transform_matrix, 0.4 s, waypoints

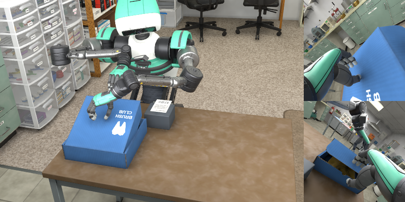R 478 -1 160, 46 4 -89, 89 6 46, 50, tips 15 14 125, 21 79 125, 4 80 125, -13 79 121, -28 81 110. L 674 -20 154, 6 -20 -98, -25 95 -21, 30, tips 15 -24 125, 21 -69 125, 4 -69 125, -12 -70 121, -28 -72 109. Base. Camera 1814 587 926, -83 -27 -49, -29 96 -5
right matrix: -0.071 0.886 0.458 0.478 0.997 0.058 0.041 -0.001 0.010 0.460 -0.888 0.160; gripper: 0.050; thumb: 0.015 0.014 0.125; index: 0.021 0.079 0.125; middle: 0.004 0.080 0.125; ring: -0.013 0.079 0.121; little: -0.028 0.081 0.110
left matrix: -0.967 -0.249 0.060 0.674 -0.256 0.946 -0.199 -0.020 -0.007 -0.208 -0.978 0.154; gripper: 0.030; thumb: 0.015 -0.024 0.125; index: 0.021 -0.069 0.125; middle: 0.004 -0.069 0.125; ring: -0.012 -0.070 0.121; little: -0.028 -0.072 0.109
base: 0.000 0.000 0.000

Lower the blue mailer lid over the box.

right matrix: -0.071 0.876 0.476 0.485 0.997 0.059 0.041 -0.001 0.008 0.478 -0.878 0.152; gripper: 0.051; index: 0.021 0.080 0.125; little: -0.028 0.082 0.109
left matrix: -0.967 -0.249 0.060 0.688 -0.256 0.946 -0.200 -0.020 -0.007 -0.209 -0.978 0.148; gripper: 0.031; thumb: 0.014 -0.023 0.124; index: 0.021 -0.070 0.125
